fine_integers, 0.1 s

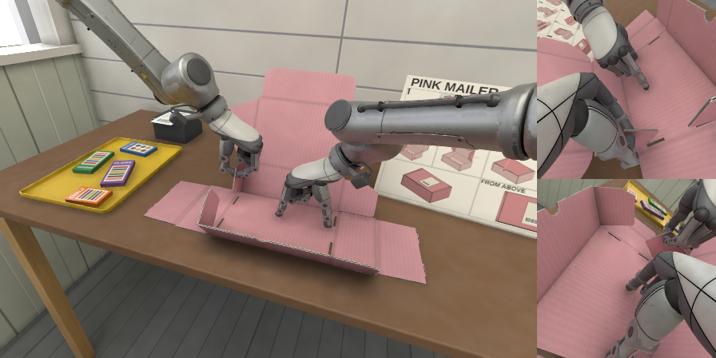R 609 -124 16, 1 1 -100, 1 100 1, 64, tips 9 -6 134, 18 101 137, 7 48 68, -11 46 61. L 628 30 68, 9 9 -99, -27 96 6, 0, tips 17 -35 121, 21 -48 121, 7 -48 68, -11 -47 60. Base. Camera 122 -234 411, 79 31 -52, 38 -92 3
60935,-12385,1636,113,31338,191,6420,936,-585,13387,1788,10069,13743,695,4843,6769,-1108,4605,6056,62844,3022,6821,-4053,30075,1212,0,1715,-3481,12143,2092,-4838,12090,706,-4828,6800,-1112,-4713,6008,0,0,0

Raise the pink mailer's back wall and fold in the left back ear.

60845,-12650,352,228,31411,275,4953,936,816,13588,1674,9459,13806,694,4910,6829,-1108,4622,6115,61246,2737,5523,-4812,30640,483,0,1896,-5639,11299,2603,-2929,10482,695,-4807,6789,-1111,-4720,6008,1,-2,1
